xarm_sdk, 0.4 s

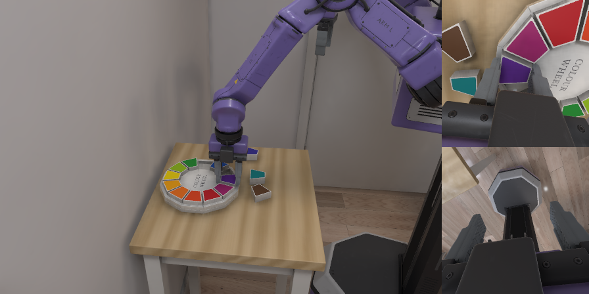R 355 -55 293, 0 0 -100, 0 -100 0, 94. L 496 377 40, 0 0 -100, 96 27 0, 41. Camera 204 1088 606, 34 -78 -52, -92 -40 -1
right.set_servo_cartesian([355.2, -55.2, 293.2, -180.0, -0.1, -0.1])
right.set_gripper_position(850)
left.set_servo_cartesian([495.7, 377.0, 40.2, 179.8, -0.2, 105.4])
left.set_gripper_position(368)

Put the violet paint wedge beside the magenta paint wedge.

right.set_servo_cartesian([355.1, -55.3, 293.2, -180.0, -0.1, -0.1])
left.set_servo_cartesian([495.8, 377.0, 36.0, 179.8, -0.2, 105.4])
left.set_gripper_position(251)
